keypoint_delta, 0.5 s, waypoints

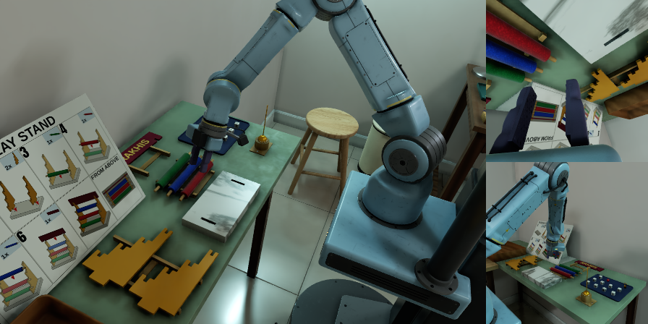R -47 596 750, -20 93 -31, 61 -13 -78, 35. Base. Camera 711, 6 61 79, 100 -9 0

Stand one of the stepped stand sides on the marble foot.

R424565340485487468515502503 B500500500
